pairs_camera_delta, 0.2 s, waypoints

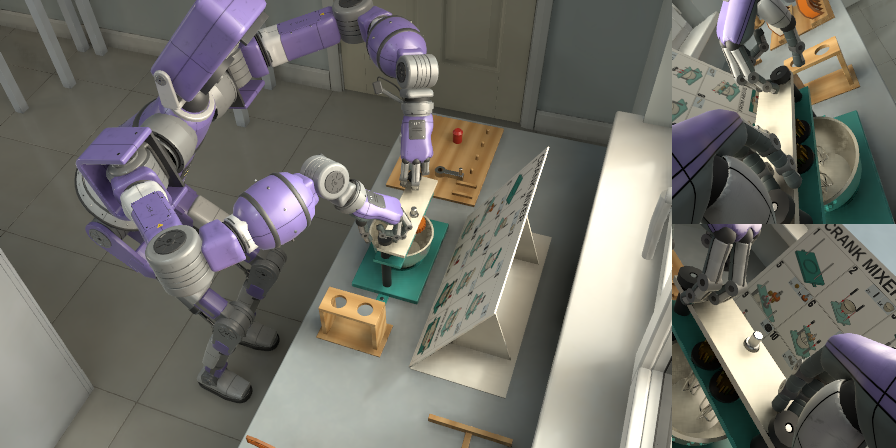R 91 23 1465, 5 67 74, 99 -13 4, 37, tips 15 21 124, 23 72 126, 7 73 125, -10 40 66. L 159 -105 1576, 7 62 78, 3 -78 62, 36, tips 15 -19 124, 28 -68 125, 6 -72 123, -10 -42 61. Base. Camera 1287, -8 -66 -75

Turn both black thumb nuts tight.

R: position x=+3 y=+3 z=+1 rotation rx=+0.1 ry=-0.2 rz=+0.1 grip=-1 thumb thumb_x=+0 thumb_y=+0 thumb_z=+0 index index_x=+1 index_y=-1 index_z=-1 middle middle_x=+0 middle_y=+0 middle_z=+0 ring ring_x=+0 ring_y=+0 ring_z=+0 | L: position x=+9 y=+3 z=-2 rotation rx=-2.7 ry=-16.1 rz=-20.3 grip=+5 thumb thumb_x=-1 thumb_y=-1 thumb_z=+0 index index_x=-6 index_y=-7 index_z=+0 middle middle_x=+1 middle_y=-7 middle_z=+2 ring ring_x=+0 ring_y=+1 ring_z=+4 | base forward=+0 left=+0 turn_left=+0.0
